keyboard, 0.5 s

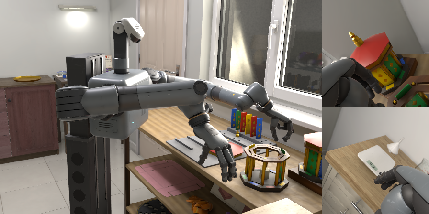R 175 439 908, 0 100 0, 66 0 -75, 96, tips 17 -13 122, 29 106 123, 6 107 125, -18 107 121. L 514 487 1300, 8 100 -1, -99 8 14, 18, tips 17 -29 124, 25 -64 125, 6 -64 125, -13 -40 67. Base. Camera 665, 1 27 96, 100 -2 0

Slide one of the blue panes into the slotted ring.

L> d7 r4 w115 e16
